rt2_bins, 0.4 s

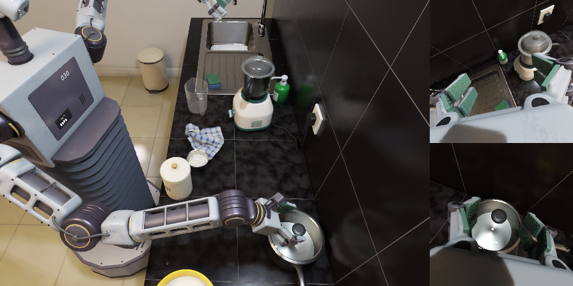R 892 -115 190, 74 30 -60, 37 -93 0, 87. L 480 598 460, 73 9 -68, 11 -99 -1, 112. Camera 771 -491 959, -19 61 -77, 96 29 -1

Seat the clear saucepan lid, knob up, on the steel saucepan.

0 88 112 156 126 132 128 0 128 128 128 128 128 128 1
